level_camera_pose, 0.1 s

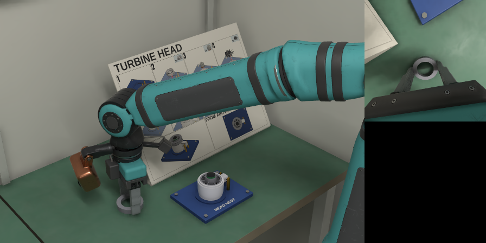R -122 771 976, 0 100 0, 43 0 -90, 59. Camera 787, 0 50 86, 100 1 0
R470693494500600500543500410059

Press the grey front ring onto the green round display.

R470689494500600500543500410049
